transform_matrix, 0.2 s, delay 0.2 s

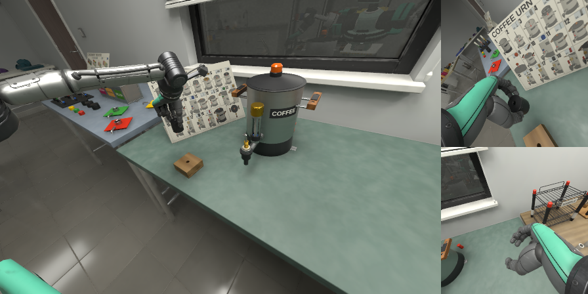R 500 -320 1090, 44 47 -77, 64 -76 -11, 34, tips 15 22 124, 24 71 125, 6 72 125, -10 40 66, -21 39 60. L 624 377 902, 1 4 -100, -48 -87 -4, 34, tips 15 -22 124, 24 -71 125, 6 -72 125, -10 -43 56, -22 -42 51. Base. Head 20 24. Camera 208 32 1180, 71 31 -63, 33 -94 -9
right matrix: 0.637 0.636 0.435 0.500 0.439 -0.764 0.472 -0.320 0.633 -0.110 -0.766 1.090; gripper: 0.034; thumb: 0.015 0.022 0.124; index: 0.024 0.071 0.125; middle: 0.006 0.072 0.125; ring: -0.010 0.040 0.066; little: -0.021 0.039 0.060
left matrix: 0.875 -0.484 0.014 0.624 -0.484 -0.874 0.041 0.377 -0.007 -0.043 -0.999 0.902; gripper: 0.034; thumb: 0.015 -0.022 0.124; index: 0.024 -0.071 0.125; middle: 0.006 -0.072 0.125; ring: -0.010 -0.043 0.056; little: -0.022 -0.042 0.051
base: 0.000 0.000 0.000
head: 0.348 0.426

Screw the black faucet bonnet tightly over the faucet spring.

right matrix: 0.637 0.636 0.435 0.500 0.439 -0.764 0.473 -0.320 0.633 -0.110 -0.766 1.090
left matrix: 0.930 -0.368 0.002 0.613 -0.368 -0.929 0.034 0.270 -0.011 -0.032 -0.999 0.934; gripper: 0.020; thumb: 0.016 -0.039 0.120; index: 0.023 -0.063 0.123; middle: 0.006 -0.062 0.122; ring: -0.010 -0.043 0.055; little: -0.021 -0.041 0.052
head: 0.347 0.426
